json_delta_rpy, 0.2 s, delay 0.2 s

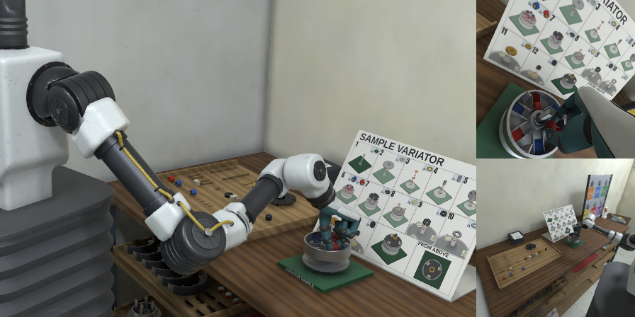R 479 -487 82, 0 0 -100, 91 -40 0, 2, tips 15 35 124, 16 59 125, 7 45 63, -10 43 56, -22 42 51. Base. Camera -790 -1165 761, 75 57 -32, 62 -79 4

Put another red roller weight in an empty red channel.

{"arm": {"position": {"x": 4.4, "y": -1.1, "z": -1.3}, "rotation": {"roll": -0.6, "pitch": 0.3, "yaw": 9.8}, "grip": 0.00}}
